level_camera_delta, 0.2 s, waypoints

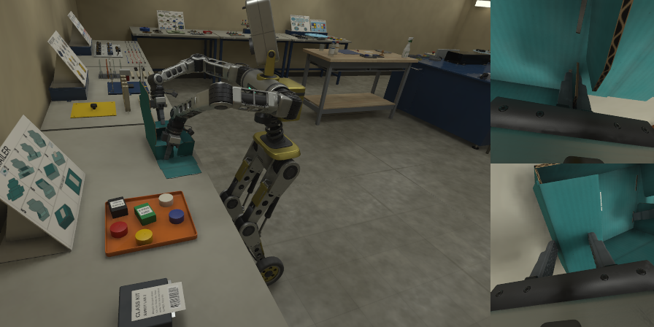R -368 624 1428, 18 92 -36, 41 -40 -82, 51. L -296 691 1203, -27 96 -12, 39 0 -92, 2. Base. Camera 708, 4 50 86, 100 -9 0

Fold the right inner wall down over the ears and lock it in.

R500511497514500507497 L501513504501501498501 B500500500
